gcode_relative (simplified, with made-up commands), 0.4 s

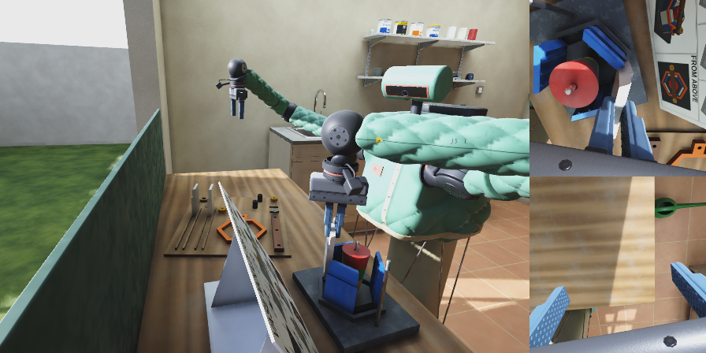R 568 -558 1174, 0 0 -100, 0 -100 0, 110. L 638 339 1040, 0 0 -100, 83 -55 0, 9. Camera 991 786 1344, -37 -87 -32, -92 38 3

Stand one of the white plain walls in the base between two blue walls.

T1 G91 G1 X0.4 Y0.0 Z-0.2
T2 G91 G1 X-2.0 Y1.5 Z-31.7 A0.0 B0.0 C0.0 S0.2
